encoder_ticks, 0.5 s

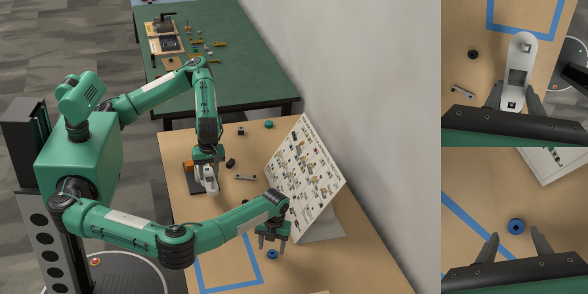R joints 99 29 -105 75 -80 81 -29, 705 -180 42, 0 1 -100, 96 -27 0, 60. L joints 111 27 -96 112 109 -87 8, 479 51 156, -1 0 -100, -97 -25 1, 41. Torso joints 493. Base. Camera 607 -1343 1325, -5 80 -60, 100 5 -1
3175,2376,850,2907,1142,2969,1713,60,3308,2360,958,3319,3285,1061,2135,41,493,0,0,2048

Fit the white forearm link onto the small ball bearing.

3175,2376,850,2907,1142,2969,1713,60,3294,2359,950,3325,3269,1072,2139,31,493,0,0,2048
